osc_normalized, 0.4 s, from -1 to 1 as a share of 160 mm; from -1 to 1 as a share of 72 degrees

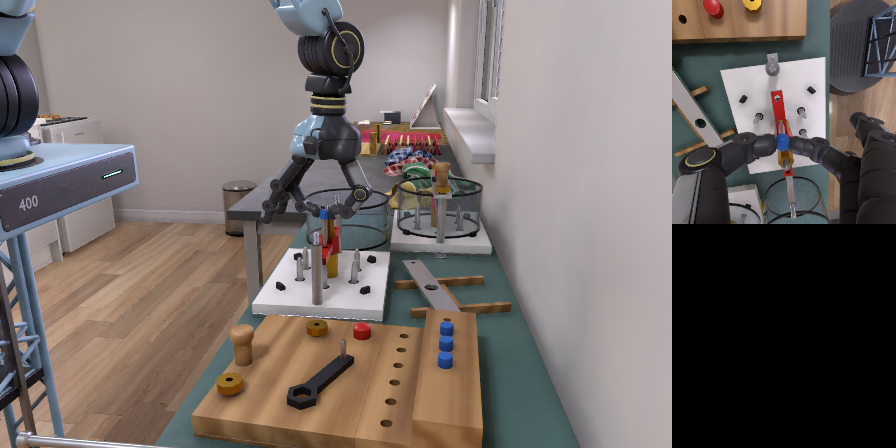R 547 184 151, -6 1 -100, -99 13 6, 12, tips 0 -20 157, 30 95 176, 0 15 160, -30 96 176. Camera 731 -689 406, -18 94 -29, 98 18 -1

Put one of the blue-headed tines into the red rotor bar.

[0.000, -0.001, -0.076, 0.003, 0.001, 0.000, 1.00, 0.000, 0.000, 0.000, 0.000, 0.000, 0.000, 0.000, 0.000, 0.000, 0.000, 0.000, 0.000]
